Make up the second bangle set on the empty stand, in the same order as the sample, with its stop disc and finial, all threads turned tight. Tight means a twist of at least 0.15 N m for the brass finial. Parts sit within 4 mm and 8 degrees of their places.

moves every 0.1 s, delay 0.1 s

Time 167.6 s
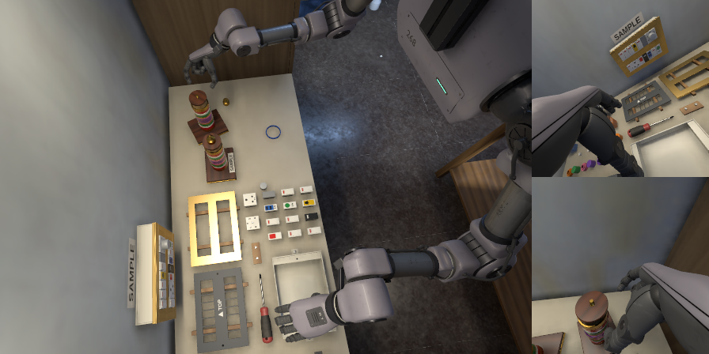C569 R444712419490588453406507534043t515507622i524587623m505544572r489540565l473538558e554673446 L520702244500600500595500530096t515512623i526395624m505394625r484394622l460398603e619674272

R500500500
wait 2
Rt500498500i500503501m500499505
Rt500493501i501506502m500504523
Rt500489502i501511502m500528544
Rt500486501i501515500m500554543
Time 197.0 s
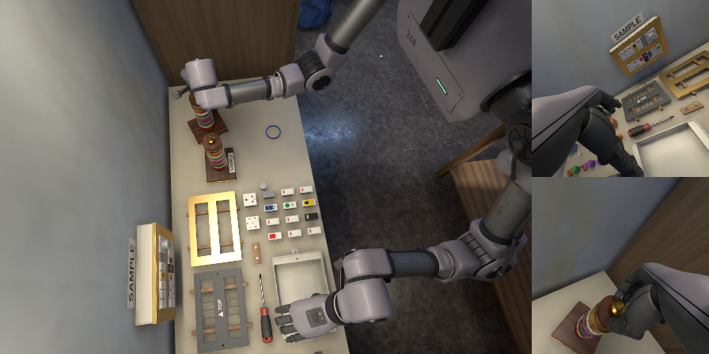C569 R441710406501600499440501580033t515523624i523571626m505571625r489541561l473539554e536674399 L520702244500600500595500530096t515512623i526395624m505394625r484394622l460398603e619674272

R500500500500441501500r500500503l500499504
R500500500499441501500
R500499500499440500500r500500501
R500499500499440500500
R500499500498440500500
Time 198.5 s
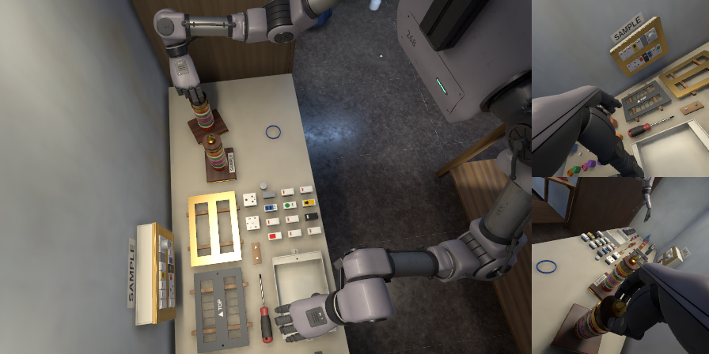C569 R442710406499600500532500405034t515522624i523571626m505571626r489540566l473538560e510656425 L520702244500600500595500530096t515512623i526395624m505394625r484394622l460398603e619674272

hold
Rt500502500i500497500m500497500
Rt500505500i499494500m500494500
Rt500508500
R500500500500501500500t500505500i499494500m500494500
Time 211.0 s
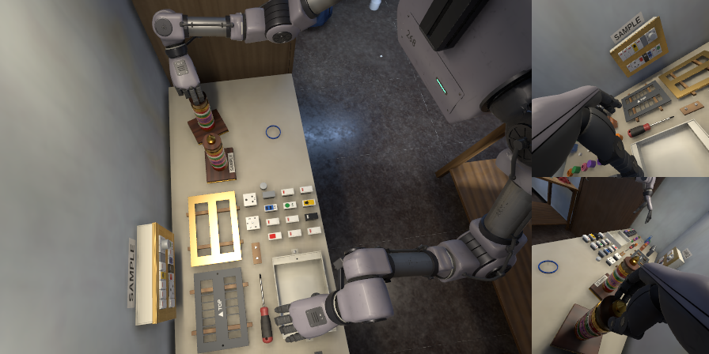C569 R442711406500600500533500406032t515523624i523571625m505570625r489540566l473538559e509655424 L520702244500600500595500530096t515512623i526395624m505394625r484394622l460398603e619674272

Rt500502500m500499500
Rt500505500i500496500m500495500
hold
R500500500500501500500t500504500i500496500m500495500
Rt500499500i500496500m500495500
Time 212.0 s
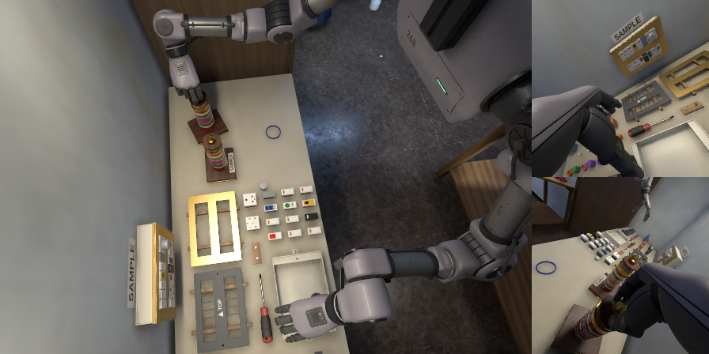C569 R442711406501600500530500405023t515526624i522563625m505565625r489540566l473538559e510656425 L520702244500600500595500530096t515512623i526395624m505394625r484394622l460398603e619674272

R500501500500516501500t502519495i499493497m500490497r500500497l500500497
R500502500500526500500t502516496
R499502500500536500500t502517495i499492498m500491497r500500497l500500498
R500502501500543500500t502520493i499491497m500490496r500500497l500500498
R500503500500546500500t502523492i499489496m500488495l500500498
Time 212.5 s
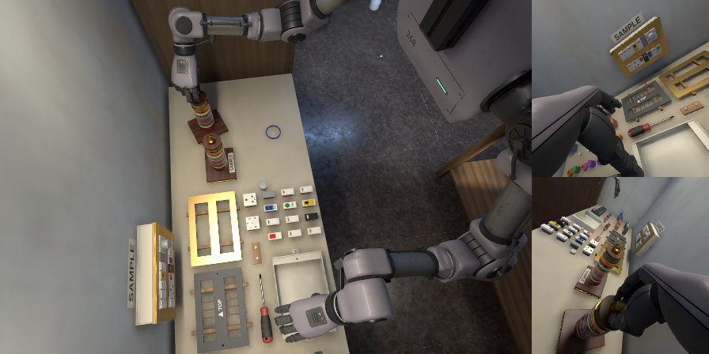C569 R442711406500600501485501401018t515529624i522562625m505562625r489540562l473538556e520663432 L520702244500600500595500530096t515512623i526395624m505394625r484394622l460398603e619674272

R500503500500548500500t502525490i499487495m500487494r500500497l500500498
R500502500500548501500t502528489i499487495m500485494l500501498
R500502500500548501500r500501497l500501498
R500502501500547500500l500501498
R500502501501544500500l500501498
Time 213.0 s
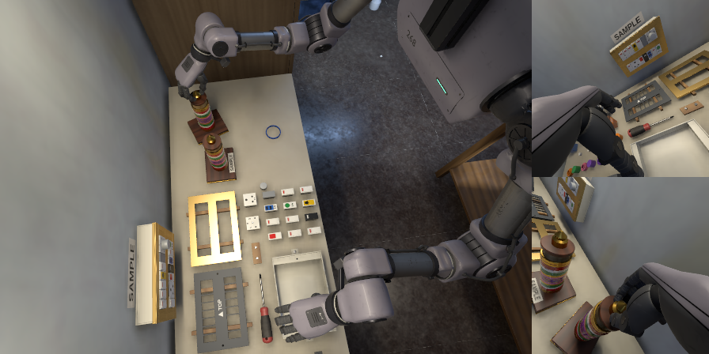C569 R441711406500600499415500448017t515530624i522561624m505562625r488540558l473539553e539674432 L520702244500600500595500530096t515512623i526395624m505394625r484394622l460398603e619674272

R500502501501541500500r500501499
R500502501501531500500
R500502501501523499500
R500502501501520499500m500485493r500502499l500501500
R501502501501520499500
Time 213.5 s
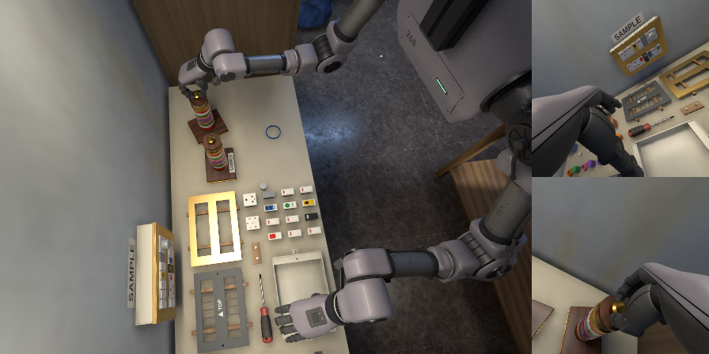C569 R441711406500600499400500505017t515529624i522561624m505562625r488542556l472539551e545678418 L520702244500600500595500530096t515512623i526395624m505394625r484394622l460398603e619674272

R501502501501518499500
R501502501501514499500
R501502501501508500500
hold
R501502501500501499500
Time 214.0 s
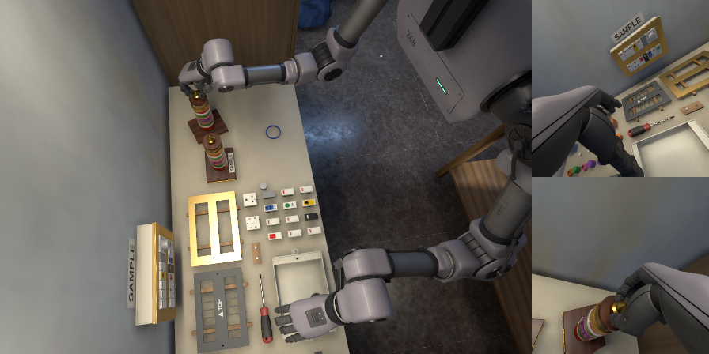C569 R441711406499600500404499529017t515530624i522561624m505562625r488543555l472540551e544678410 L520702244500600500595500530096t515512623i526395624m505394625r484394622l460398603e619674272

hold
hold
R501502501500517499500
R501502501500535499500
R501502500501541499500
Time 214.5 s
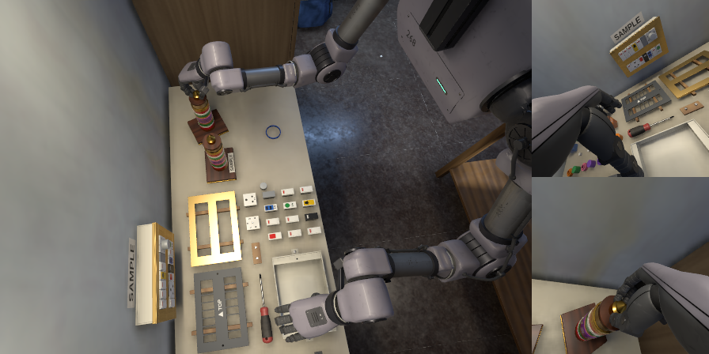C569 R441711406500600499411500545017t515529624i522561624m505562624r488543555l472540551e543678408 L520702244500600500595500530096t515512623i526395624m505394625r484394622l460398603e619674272

R501502501501539499500
R501502501501529499500
R501502500500519500500
R502502500500509500500
hold
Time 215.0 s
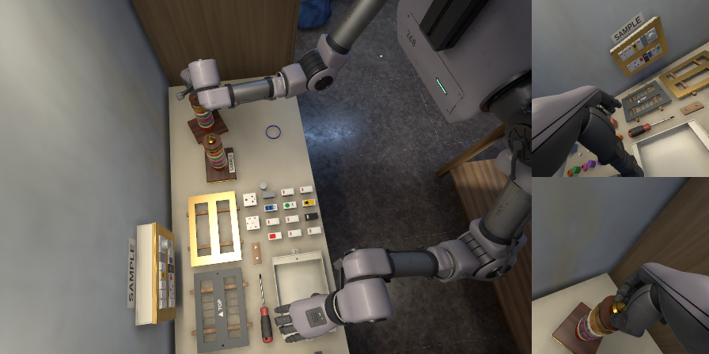C569 R441711406499600500446500584017t514529624i522561624m505562624r488543555l472540551e535674398 L520702244500600500595500530096t515512623i526395624m505394625r484394622l460398603e619674272

R501502500500501499500
hold
hold
R502502500500508499500
R502502500500515499500
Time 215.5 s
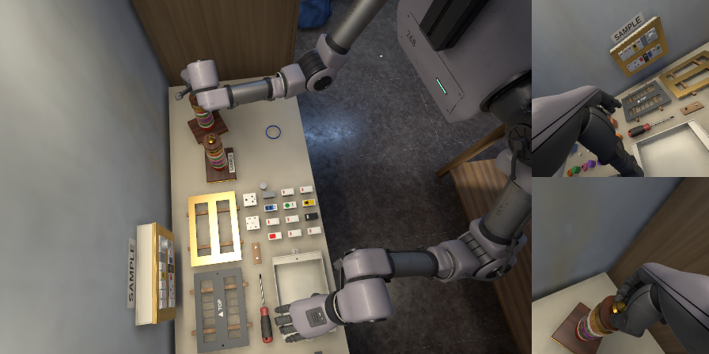C569 R441711406499600500449500586017t514529624i522561624m505562624r488543555l472540551e535673397 L520702244500600500595500530096t515512623i526395624m505394625r484394622l460398603e619674272

R501502500500512499500
hold
hold
hold
hold
R502502500499514500500
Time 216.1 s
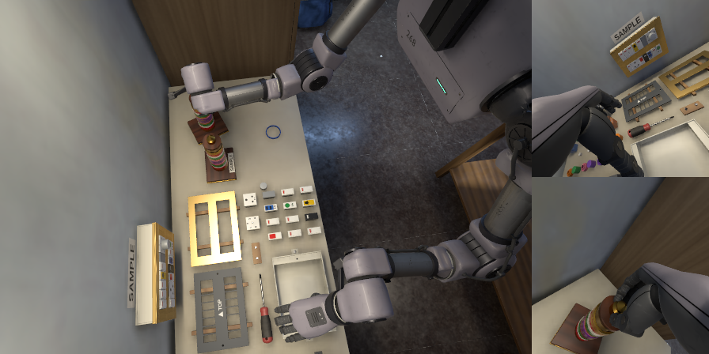C569 R441711406500600500462500592017t514529624i522561624m505562624r488543555l472540551e531671396 L520702244500600500595500530096t515512623i526395624m505394625r484394622l460398603e619674272

R502502500499528500500
R501502500500530499500
R501502500500524499500
R502501500500515499500t504528489i499489496m500484493
hold
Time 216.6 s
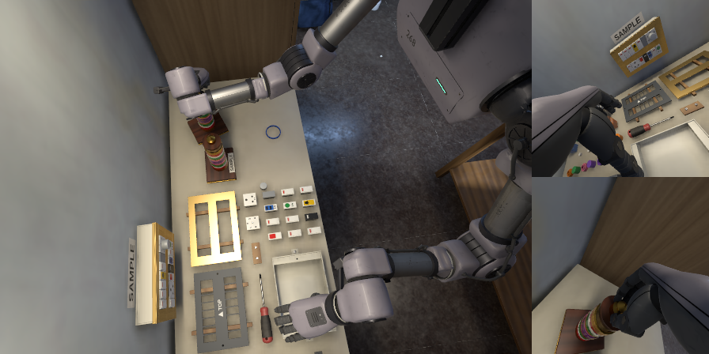C569 R441711406499600500502500600017t514529624i522561624m505562625r488543555l472540551e522665393 L520702244500600500595500530096t515512623i526395624m505394625r484394622l460398603e619674272

hold
hold
hold
R502502500500509500500
R502502500500516500500
R501502500499512499500
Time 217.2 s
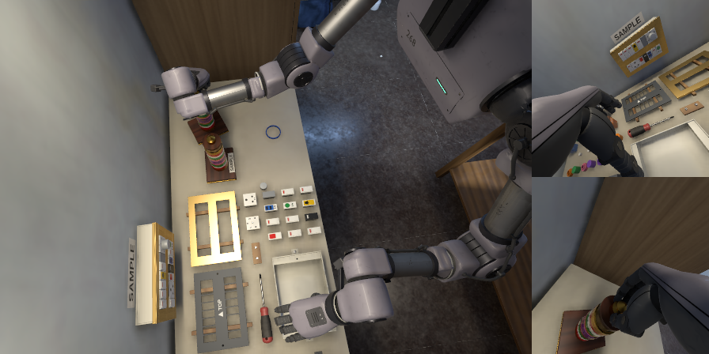C569 R441711406499600501513499599017t514529624i522561624m505562625r488543555l472540551e520663393 L520702244500600500595500530096t515512623i526395624m505394625r484394622l460398603e619674272

hold
hold
R502501499500500500500
hold
hold
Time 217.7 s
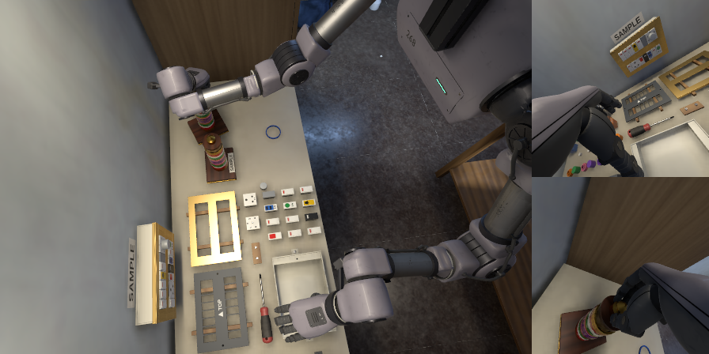C569 R441711406500600500519500598017t513529624i522561624m505562625r488543555l472540551e517661392 L520702244500600500595500530096t515512623i526395624m505394625r484394622l460398603e619674272

R502502499499509500500t506528489i499489497m500484492
R502502500499516500500
R501501499500512499500
R501501499
hold
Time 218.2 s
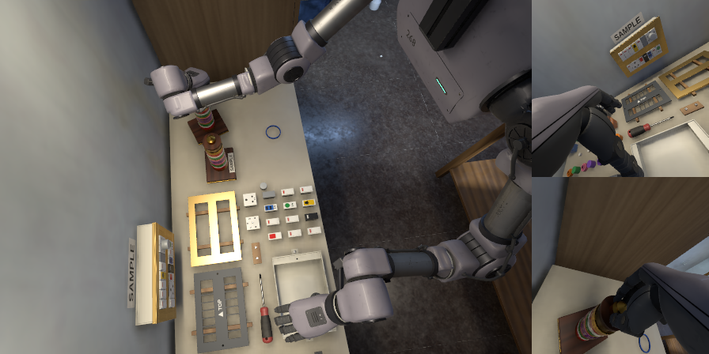C569 R441711407500600501534499594017t514529624i522561625m505562624r488543555l472540551e513657392 L520702244500600500595500530096t515512623i526395624m505394625r484394622l460398603e619674272

hold
hold
R502502499499509500500
R502502499499516500500
R501501499499512500500
R501501499500505500500
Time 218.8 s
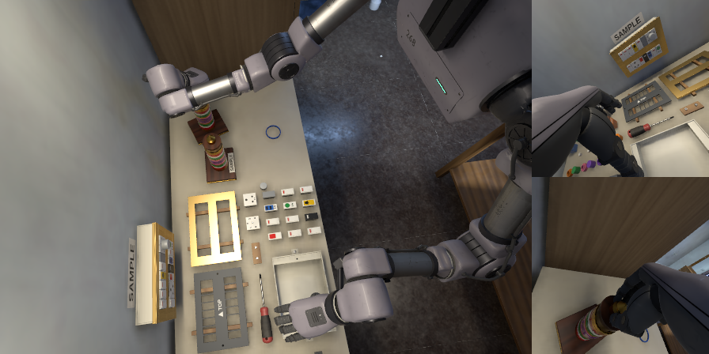C569 R441711407500600500547500588017t514529624i522561625m505562624r488543555l472540551e510654392 L520702244500600500595500530096t515512623i526395624m505394625r484394622l460398603e619674272

hold
hold
hold
R502502499499509500500
R502502499499516500500
R501501499499513500500
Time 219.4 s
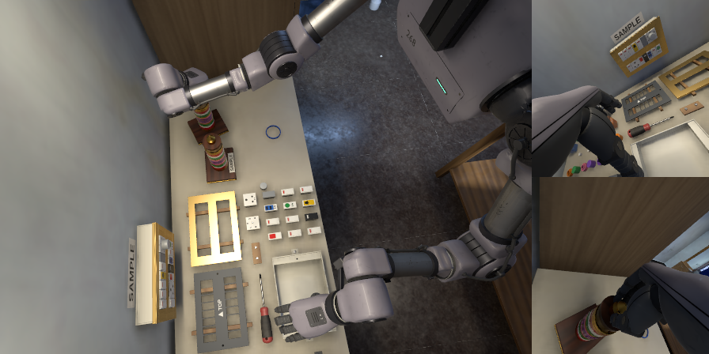C569 R441711407499600501553500585017t514529624i522560625m505562624r488543555l472540551e508651392 L520702244500600500595500530096t515512623i526395624m505394625r484394622l460398603e619674272

Rt508529488i499490496m500483492
hold
hold
hold
R501501498499507500500
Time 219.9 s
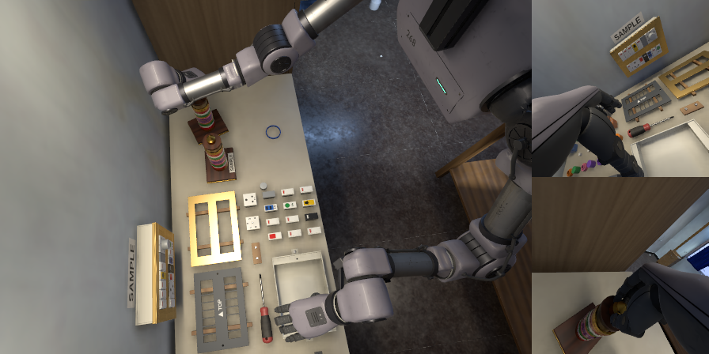C569 R441711407499600501562500579017t513529624i522560624m505562624r488543555l472540551e505648392 L520702244500600500595500530096t515512623i526395624m505394625r484394622l460398603e619674272

R501501498499513500500
R501501499499510500500
hold
hold
hold
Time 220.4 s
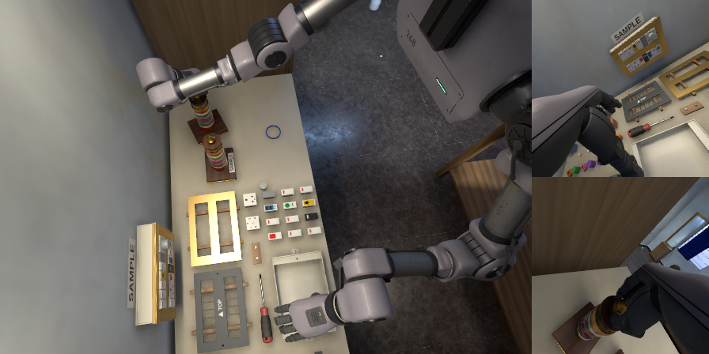C569 R441711407500600500571500571017t513529624i522560624m505562624r488543555l472540551e502644392 L520702244500600500595500530096t515512623i526395624m505394625r484394622l460398603e619674272

hold
R500501498500507500500t509529489i499491497
R501501498500513500500
R501501498499510500500
hold
hold
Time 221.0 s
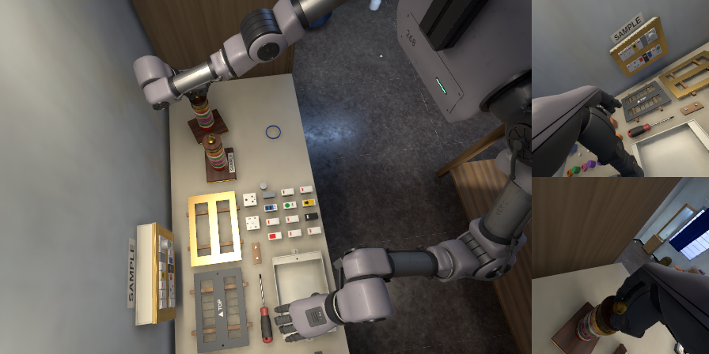C569 R441711407500600501578500562017t513529624i522560624m505562624r488543555l472540551e498637392 L520702244500600500595500530096t515512623i526395624m505394625r484394622l460398603e619674272

R501501498499501500500
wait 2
R500500498t505515496i500495499m500491497
R500498498499500500500t500501500i500500501m500499500
R500498498499499500500t500499500i500501500m500501500
R500499499500496500500
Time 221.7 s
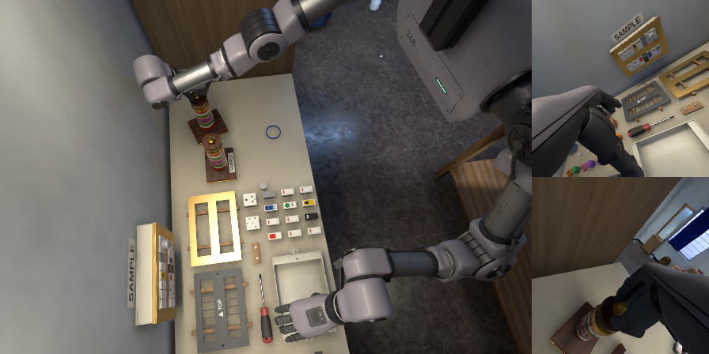C569 R441711407500600500578500562020t513527624i522561625m505563625r488543555l472540551e497637392 L520702244500600500595500530096t515512623i526395624m505394625r484394622l460398603e619674272

R499499499500490500500t500501499i500501499m500501499
R499500498499483501500t500500499
R499500499499471501500t500496500i500504500m500505500
R500500499500461500500t501495500i501507500m500507501r500498504l500498504
R500500499500455500500t501497501i501508500r500497506l501498505
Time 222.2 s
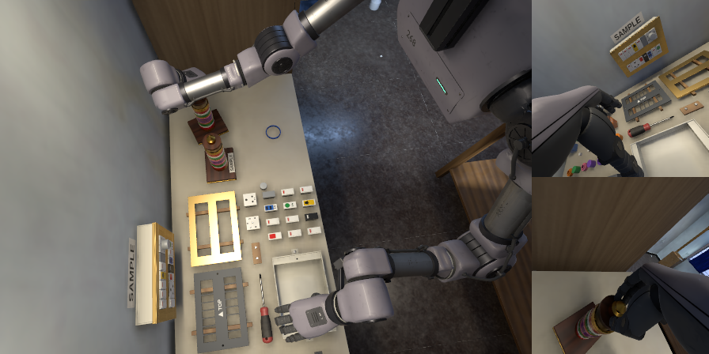C569 R441711406500600500554501584027t513524624i522565625m505567624r488543556l472540551e506649392 L520702244500600500595500530096t515512623i526395624m505394625r484394622l460398603e619674272

R500500499500453500500i500504500m500502500r500498507l501498506
R500500500501453501500t501501500r500499506l500499504
R500501500500454501500t501501500l500500503
R500501500500455500500r500500503
R500500500501457501500l500500501
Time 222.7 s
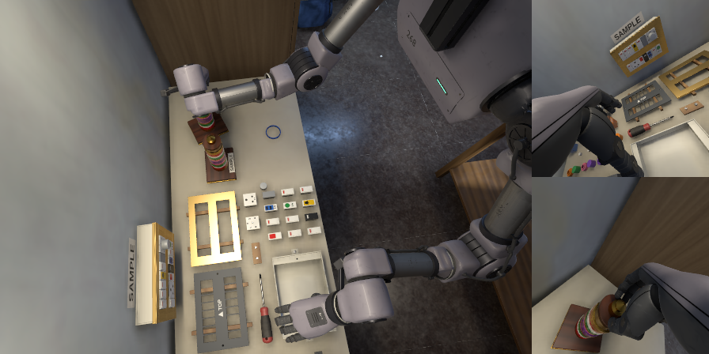C569 R441711406500600499480501598033t515523624i523571625m505571625r489540564l473538558e527668394 L520702244500600500595500530096t515512623i526395624m505394625r484394622l460398603e619674272

R500500500500467501500r500500501
R500500500500478500500
R499499500500488500500
hold
hold
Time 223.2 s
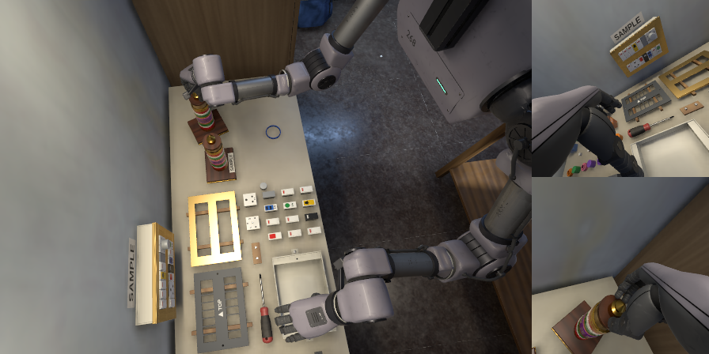C569 R441710406500600500432500573033t515523624i523571625m505571625r489540566l473538559e538675400 L520702244500600500595500530096t515512623i526395624m505394625r484394622l460398603e619674272

hold
R500501500t500503500i500498500m500498500
Rt500505500i500497500m500496500
Ri500497500
R500500500500501500500t500504500i500497500m500496500
Rt500504500i500497500m500496500
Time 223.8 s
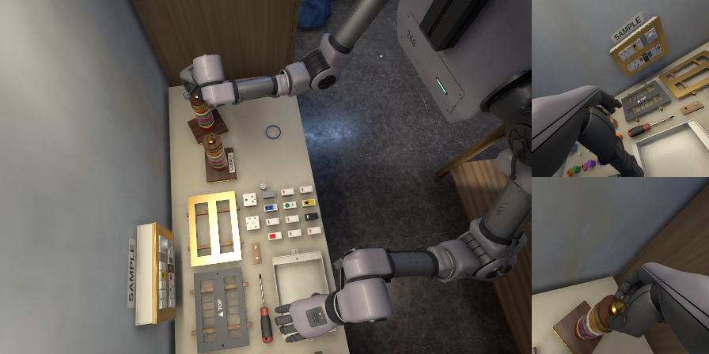C569 R441711406500600500432500574026t515527624i522568625m505567625r489540566l473538559e538675400 L520702244500600500595500530096t515512623i526395624m505394625r484394622l460398603e619674272

Rt500499500i500497501m500496501
R500500500500501500500i500497501m500501501
Ri500495500
R500501499500502500500t501506499i500496499m500497499
R500502500500503500500t501516496i499492497m500491497r500500497l500500498
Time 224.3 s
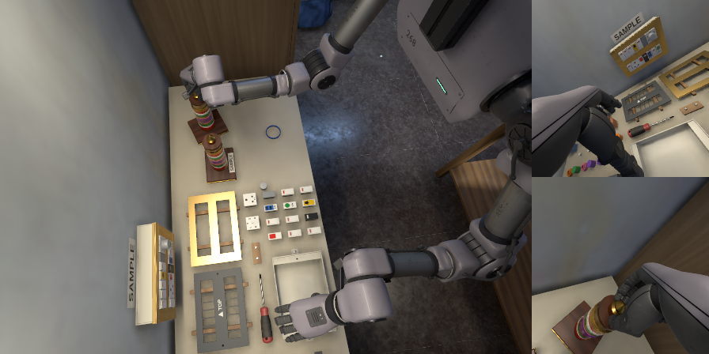C569 R441711406500600500434500575024t515526624i522565626m505566626r489540566l473538559e538675400 L520702244500600500595500530096t515512623i526395624m505394625r484394622l460398603e619674272

R500502500500504500500
R501502500500505500500t502517495i499491497m500492497r500500497l500500497
R501502499500508500500t503520494i499490497m500491496r500500497
R501502500500510500500t503521493m500490496l500500498
R501502500500512500500t504524491i499488496m500489495r500500497l500500498
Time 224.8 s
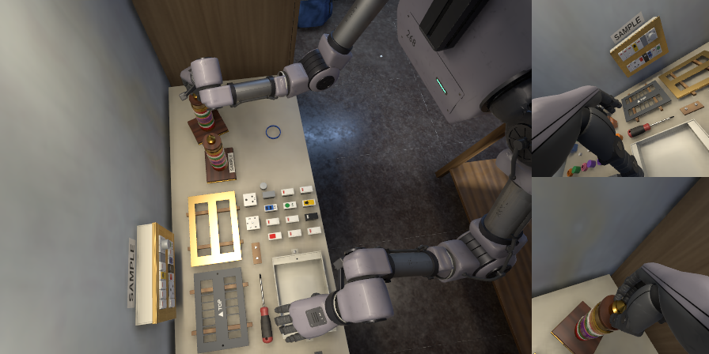C569 R441711406500600500441500581018t514530624i522563625m505563625r489540562l473538556e536674398 L520702244500600500595500530096t515512623i526395624m505394625r484394622l460398603e619674272

R501502500500513500500t505527490i499487496m500488495r500500497l500500498
R501502500499509500500t506529489i499485495m500486494l500501498
Rr500501497l500501498
R501502500500501499500t508529489l500501498
Rl500501498
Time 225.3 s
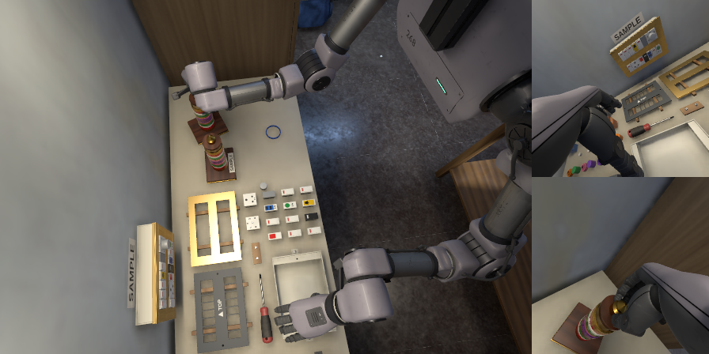C569 R441711406499600500454500589017t512530624i522563625m505563625r488541558l473539553e533672397 L520702244500600500595500530096t515512623i526395624m505394625r484394622l460398603e619674272

Rt509529488r500501499
R501502500500501500500
R501502500500509500500
R501502501500515499500
R501502501499512499500
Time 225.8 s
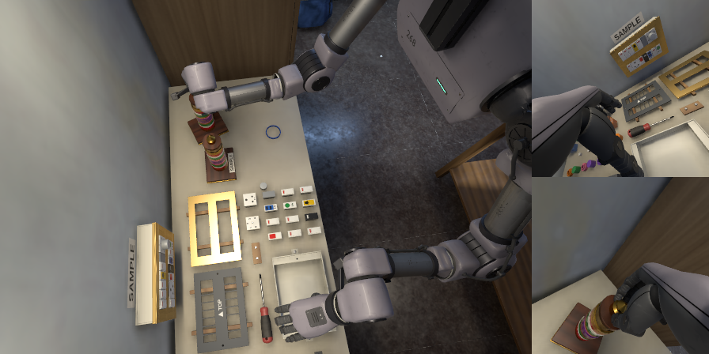C569 R441711406499600500459499591017t512531624i522563625m505563625r488542556l472539551e532672396 L520702244500600500595500530096t515512623i526395624m505394625r484394622l460398603e619674272

hold
R501502500500502500500t512529489r500501500l500501499
hold
hold
R501501500500507500500
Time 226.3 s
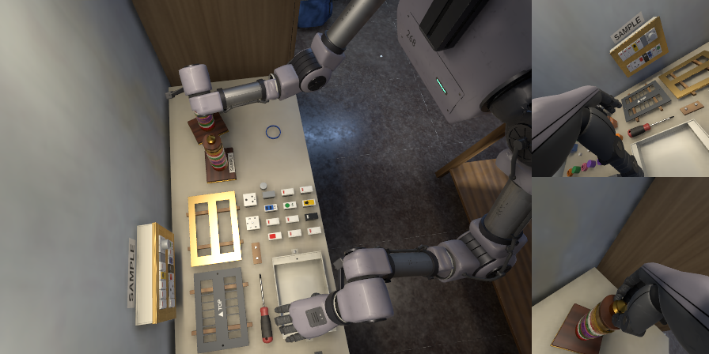C569 R441711406499600500469500595017t511531624i522563625m505563625r488543556l472540551e530670395 L520702244500600500595500530096t515512623i526395624m505394625r484394622l460398603e619674272

R501501501500513500500
R500502500500511499500t513529488
hold
hold
hold
